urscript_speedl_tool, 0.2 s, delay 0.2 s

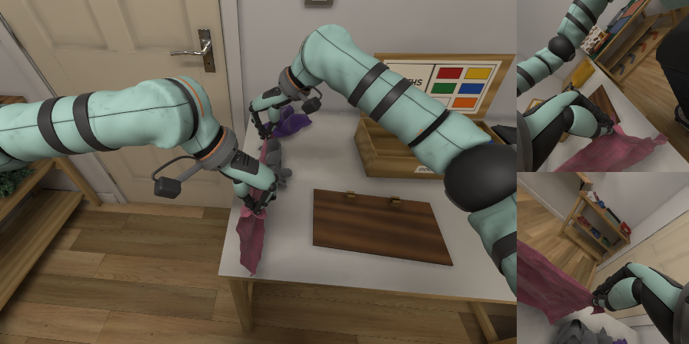R 10 332 427, 0 100 0, -95 0 31, 0, tips 12 34 105, 18 42 106, 2 40 105. L -7 336 234, 1 100 1, -100 1 5, 0, tips 12 -33 105, 18 -40 105, 4 -40 106. Base. Head 5 38. Camera 564, -1 73 68, 100 1 0

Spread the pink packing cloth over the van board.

speedl(in_tool([0.006, 0.020, -0.018, 0.00, 0.00, 0.00]), a=5) # right
rq_move(255) # right
set_thumb([0.000, 0.000, 0.000]) # right
set_index([0.000, 0.000, 0.000]) # right
set_middle([0.000, 0.000, 0.000]) # right
speedl(in_tool([-0.001, 0.022, -0.024, 0.00, 0.00, 0.00]), a=5) # left
rq_move(255) # left
set_thumb([0.000, 0.000, 0.000]) # left
set_index([0.000, 0.000, 0.000]) # left
set_middle([0.000, 0.000, 0.000]) # left
set_base([0.000, 0.000, 0.00])
set_head([0.00, 0.00])
